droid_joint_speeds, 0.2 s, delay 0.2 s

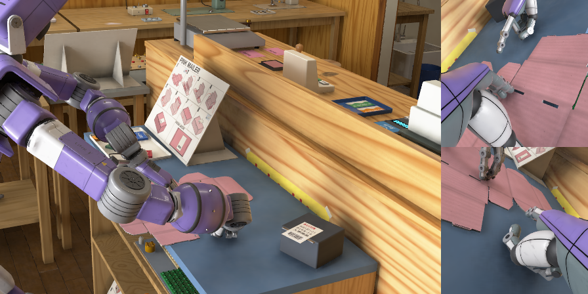R joints 73 47 -60 58 117 -57 -82, 556 -266 784, 7 16 -98, 38 91 18, 0, tips 41 81 90, 27 143 97, 6 38 67, -9 35 62. L joints 91 25 -97 109 30 -61 63, 445 -59 817, 0 0 -100, -81 58 0, 96, tips 15 12 123, 21 -106 124, 4 -106 125, -13 -107 122. Torso joints 433. Base. Camera -124 -1613 1670, 41 83 -37, 90 -43 3

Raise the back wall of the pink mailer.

[0.01, -0.01, 0.00, -0.02, 0.00, -0.01, -0.01, 1.00, 0.000, 0.000, 0.000, 0.000, 0.000, 0.000, 0.000, 0.000, 0.000, 0.000, 0.000, 0.000, -0.21, 0.03, -0.09, 0.25, -0.92, -0.27, 0.23, 0.00, 0.000, 0.000, 0.000, 0.000, 0.000, 0.000, 0.000, 0.000, 0.000, 0.000, 0.000, 0.000, 0.000, 0.000, 0.000, 0.00]
